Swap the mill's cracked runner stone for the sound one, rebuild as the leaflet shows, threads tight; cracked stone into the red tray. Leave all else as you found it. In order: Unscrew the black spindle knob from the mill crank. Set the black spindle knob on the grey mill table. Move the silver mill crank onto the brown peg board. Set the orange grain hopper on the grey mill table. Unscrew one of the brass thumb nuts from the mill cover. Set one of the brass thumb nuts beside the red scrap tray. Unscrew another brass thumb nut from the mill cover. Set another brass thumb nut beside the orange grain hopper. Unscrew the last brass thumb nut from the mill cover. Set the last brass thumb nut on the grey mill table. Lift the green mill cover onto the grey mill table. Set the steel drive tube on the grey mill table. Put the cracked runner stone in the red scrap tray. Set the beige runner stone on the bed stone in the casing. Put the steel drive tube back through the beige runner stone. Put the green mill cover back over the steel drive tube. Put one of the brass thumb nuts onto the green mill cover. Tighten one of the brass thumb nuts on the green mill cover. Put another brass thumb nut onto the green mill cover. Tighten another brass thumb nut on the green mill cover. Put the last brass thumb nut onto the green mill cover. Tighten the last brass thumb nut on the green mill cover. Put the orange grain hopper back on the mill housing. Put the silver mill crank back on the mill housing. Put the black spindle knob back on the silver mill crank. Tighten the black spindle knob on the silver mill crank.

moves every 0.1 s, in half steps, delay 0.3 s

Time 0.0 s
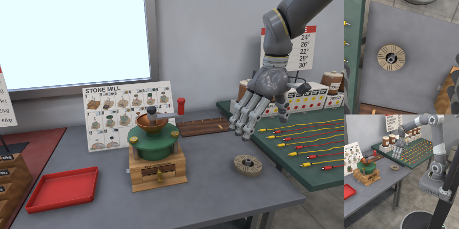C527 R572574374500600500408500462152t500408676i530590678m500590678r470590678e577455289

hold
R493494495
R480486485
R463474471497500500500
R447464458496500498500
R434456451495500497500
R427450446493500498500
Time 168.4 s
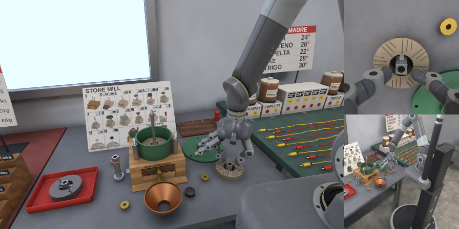C527 R554620386500600499408500538028t500473676i530624658m500525678r470625657e573464346

Rm500500501
Rt500501500m500497499r500499501
Rt500507498i500498501m500487496r500495504
Rt500520493i500496504m500469487r500493506
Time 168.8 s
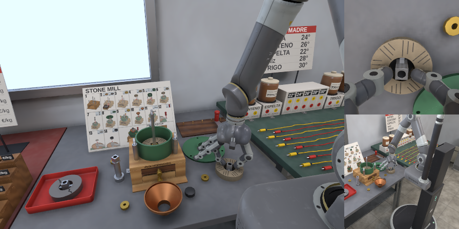C527 R555622386500600500408500538027t500474675i530624658m500525678r470625657e573465347

Rt500533485i500493505m500454474r500493506
R499502498t500534482i500493505m500453468r500492506
Rt500535481i500492506m500452467r500492506
Ri500492505r500492506
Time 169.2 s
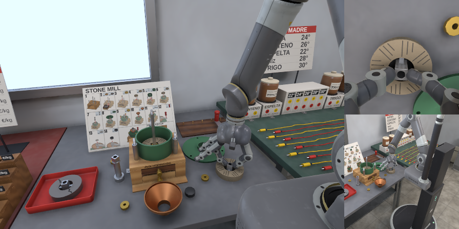C527 R555623386500600499408500538014t500479674i530619662m500517675r470620661e573465347

Rt500534482i500492505m500451468r500492505
Ri500492505r500492505
Ri500492505r500493504
R497498500i500492505m500451467r500492504
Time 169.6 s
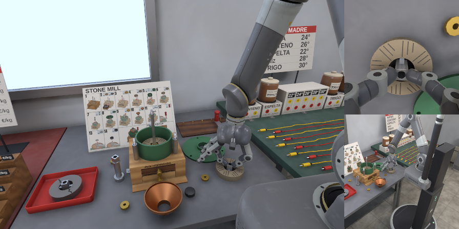C527 R555623386500600500408500538013t500481673i530608669m500516675r470610669e573465347

R497484500
R496466501r500494503
R487438503500496500500i500499500r500494503
R475412505500494500500
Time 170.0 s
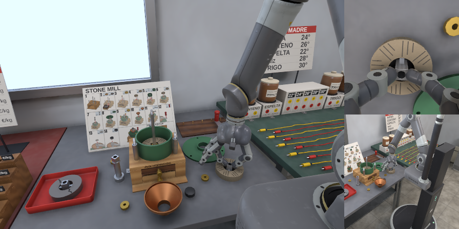C527 R554622386500600499408500538013t500481673i530600675m500516675r470600674e573464346

R465402505500494500500
R460400504500494500500i500498501
R457400507500492500500
R454402510500490500500
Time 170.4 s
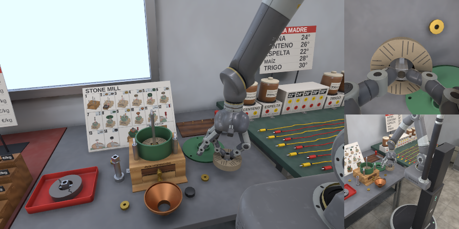C527 R550605387500600500406500535013t500481673i530598675m500517675r470595676e574457333

R444410510500490500500
R432418512498488501500
R423424514497486500500
R418428513499486498500
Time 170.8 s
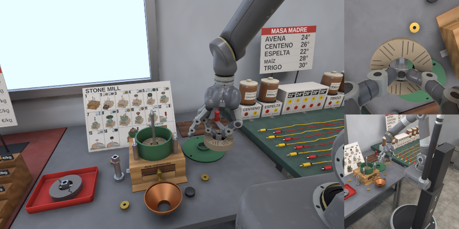C527 R539585389500600501404500529013t500481673i530596676m500517675r470595677e573452320

R415432513500484500500
R418434513500484500500
R419434515500486500500
R416436514498484501500
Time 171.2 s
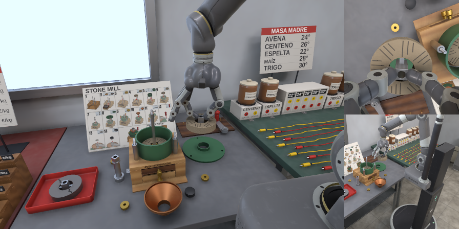C527 R521569391500600500402500518013t500481673i530596676m500517675r470595677e570452320

R412444512498484501500
R408456513501484502500
R409476515501482502500
R416496514500484500500
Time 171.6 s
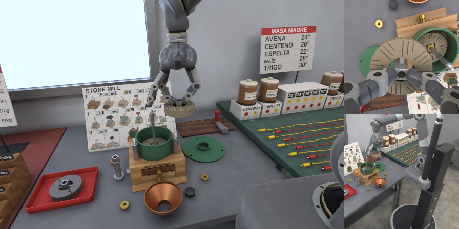C527 R503556394501600499400501506013t500481673i530596676m500517675r470595677e565455326

R441514510500488500500
R467520504
R487510500
R497500500
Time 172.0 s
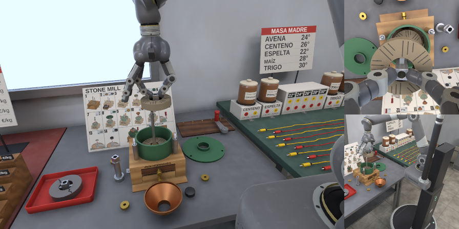C527 R485555397501600499400501494013t500481673i530596676m500517675r470595677e557460335

hold
hold
hold
hold
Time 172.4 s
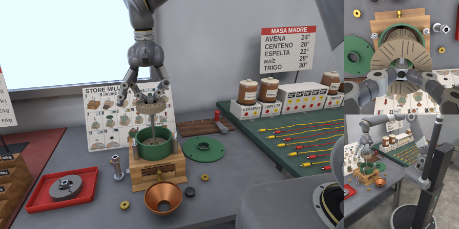C527 R483557397501600500400501494013t500481673i530596676m500517675r470595677e556461337

R502496499
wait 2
R502498499501500502500
R502502499500500503500
R503512497500500503500
R503526500
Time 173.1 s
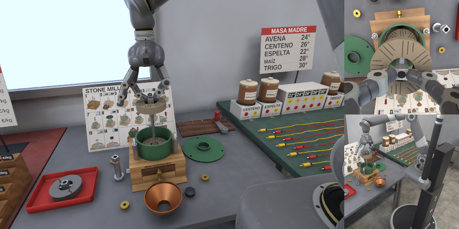C527 R483557397500600500400500494013t500481673i530596676m500517675r470595677e556461336

R500526500
R500520500e503506513
R502508499
hold
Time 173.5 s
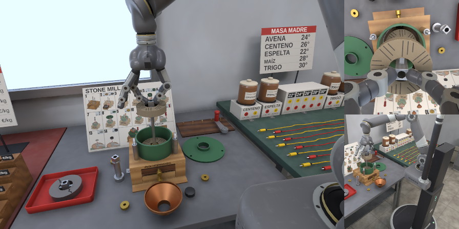C527 R484560397499600500400499494013t500481673i530596676m500517675r470595677e557461337

hold
hold
R500510500
R500528500
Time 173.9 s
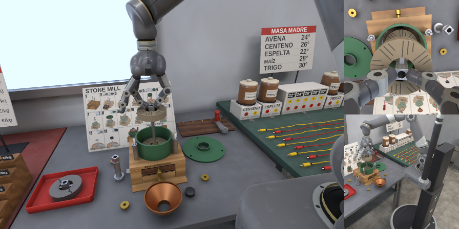C527 R484564397499600500400499494013t500481673i530596676m500517675r470595677e557462339

R500550500
R502566499
R502580499
R500584500
